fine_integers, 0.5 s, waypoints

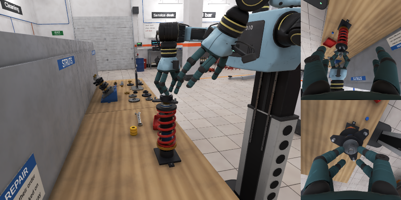R 481 54 1082, 0 0 -100, -95 -31 0, 28, tips 18 -22 131, 19 22 131, -19 21 131, -19 -21 131. L 448 235 1171, 26 -46 -85, 86 50 0, 112, tips 19 66 131, 19 -66 131, -19 -66 131, -19 66 131. Base. Camera 696 687 1264, -20 -93 -31, -97 22 -3
48082,5357,108162,25375,-18448,-30,2819,1847,-2220,13067,1857,2218,13099,-1857,2097,13088,-1857,-2141,13061,44838,23466,117102,13128,22833,-3787,11170,1856,6610,13104,1857,-6611,13103,-1857,-6608,13104,-1857,6612,13102,0,0,0

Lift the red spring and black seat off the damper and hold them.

50208,4683,108241,10425,-29614,-4,2785,1846,-2288,13098,1857,2180,13091,-1857,2215,13147,-1857,-2200,13077,44824,23493,117091,13130,22831,-3787,11170,1856,6610,13104,1857,-6611,13102,-1857,-6610,13103,-1857,6613,13102,-12,-33,-1
